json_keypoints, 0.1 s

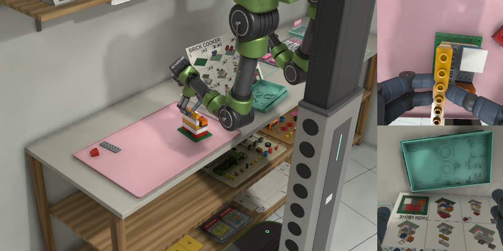R 463 -400 997, 0 0 -100, -9 100 0, 126, tips 0 -75 146, 12 74 147, -12 74 147. L 460 91 891, 2 8 -100, -15 -99 -8, 10, tips 0 14 129, 12 -13 130, -12 -13 130. Base. Camera -833 1528 2034, 57 -63 -53, -74 -68 1
{"right": {"points": [463.7, -400.1, 1117.0, 470.0, -473.1, 997.1, 457.0, -327.6, 996.8], "thumb": [0.0, -74.9, 145.6], "index": [11.5, 73.7, 146.7], "middle": [-11.5, 73.7, 146.7]}, "left": {"points": [457.8, 82.2, 1011.0, 457.6, 76.8, 890.2, 462.0, 106.2, 892.6], "thumb": [0.0, 13.6, 128.5], "index": [11.5, -13.2, 130.3], "middle": [-11.5, -13.3, 130.3]}, "base": [0.0, 0.0, 0.000]}

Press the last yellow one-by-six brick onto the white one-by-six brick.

{"right": {"points": [464.0, -400.0, 1117.0, 470.1, -473.0, 997.1, 457.1, -327.5, 996.9], "index": [11.5, 73.6, 146.7], "middle": [-11.5, 73.6, 146.7]}, "left": {"points": [457.5, 83.7, 1003.6, 457.7, 81.1, 883.2, 460.9, 100.8, 884.4], "thumb": [0.0, 2.3, 122.6], "index": [11.5, -2.4, 124.3], "middle": [-11.5, -2.4, 124.3]}, "base": [0.2, -0.1, 0.000]}
